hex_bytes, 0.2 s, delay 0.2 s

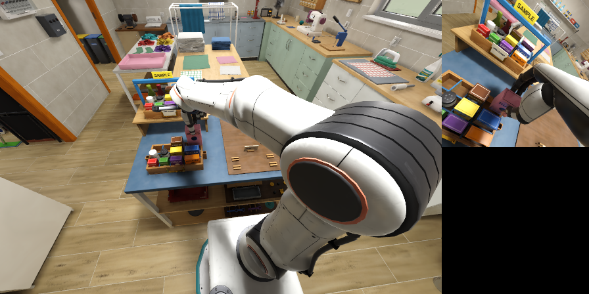R -138 489 542, 0 100 2, -13 -2 99, 38, tips 22 37 177, 33 96 178, 9 96 178, -14 60 80, -31 60 72. Base. Camera 686, 0 76 65, 100 0 0

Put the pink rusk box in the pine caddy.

81080681C800800800D4C800800800800800800800800800800800800800800800800800800
